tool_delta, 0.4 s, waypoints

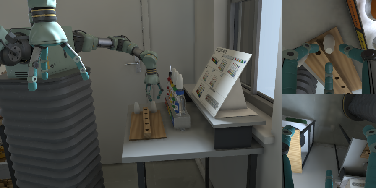R -246 116 641, 0 100 0, 34 0 94, 142, tips 0 -82 147, 71 41 147, -71 41 147. L 44 414 1402, 0 100 0, 100 0 5, 48, tips 0 32 147, 28 -16 146, -27 -16 147. Base. Camera 516, -2 27 96, 100 7 0

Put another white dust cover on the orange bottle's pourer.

R500500500 L499500532500500500499t500500500i499501500m500500500 B500500500
